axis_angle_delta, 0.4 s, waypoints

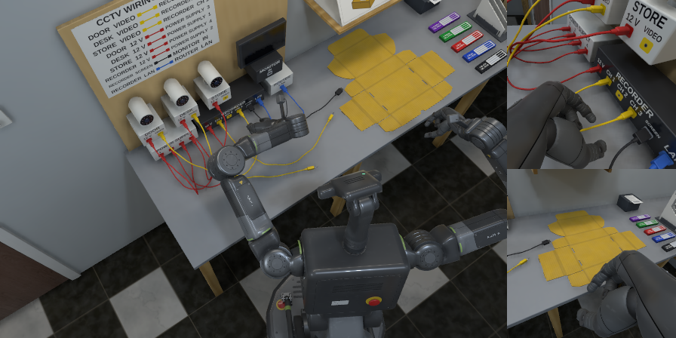R 462 -296 1056, 12 46 -88, 97 -25 0, 14, tips 15 26 125, 15 67 125, 6 43 74, -10 40 66, -21 39 60. L 645 250 877, 70 16 -70, 32 -94 10, 15, tips 15 -25 124, 16 -68 125, 7 -43 74, -10 -41 66, -22 -39 59. Base. Camera -243 272 2246, 45 0 -89, -6 -100 -3

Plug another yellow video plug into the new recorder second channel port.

right position: 0.0 0.0 0.0; rotation: -0.99 -0.07 -0.15 0.1; thumb: 0.0 -0.1 0.0; index: 0.0 -0.1 0.0; middle: 0.0 0.0 0.0; ring: 0.0 0.0 0.0; little: 0.0 0.0 0.0
left position: -3.9 -3.8 1.6; rotation: 0.05 -0.02 -1.00 25.5; thumb: 0.0 0.0 0.0; index: 0.0 0.0 0.0; middle: 0.0 0.0 0.0; ring: 0.0 0.0 0.0; little: 0.1 0.0 -0.1
base: 0.0 0.0 0.0
